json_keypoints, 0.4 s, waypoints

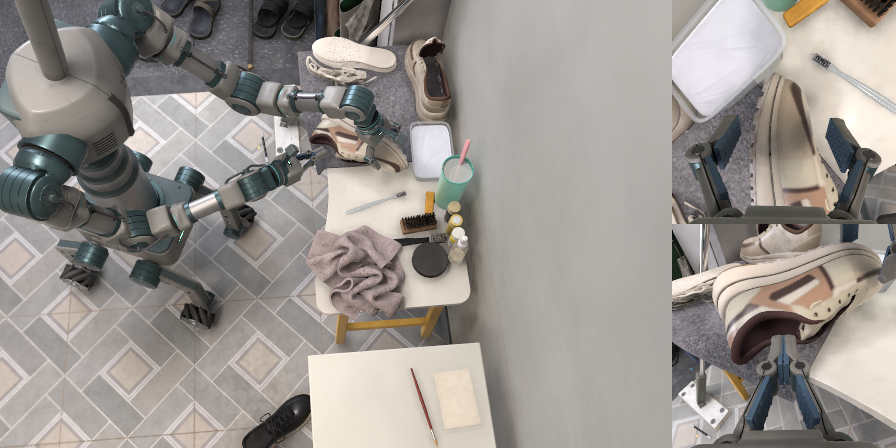R 532 214 54, 55 79 -29, 82 -58 -3, 0. L 706 252 94, 40 3 -92, -35 -92 -18, 87. Base. Camera 836 -577 1631, -12 36 -93, 95 31 0
{"right": {"points": [466.3, 119.9, 88.5, 523.6, 220.1, 54.1, 539.9, 208.6, 53.6]}, "left": {"points": [657.8, 249.1, 203.5, 687.2, 203.1, 83.9, 724.8, 301.4, 103.2]}, "base": [0.0, 0.0, 0.000]}

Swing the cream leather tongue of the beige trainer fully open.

{"right": {"points": [484.6, 147.3, 77.1, 542.0, 247.3, 42.5, 558.3, 235.8, 42.1]}, "left": {"points": [668.5, 250.4, 170.9, 699.2, 205.7, 51.7, 735.8, 302.0, 71.1]}, "base": [0.0, 0.2, 0.000]}
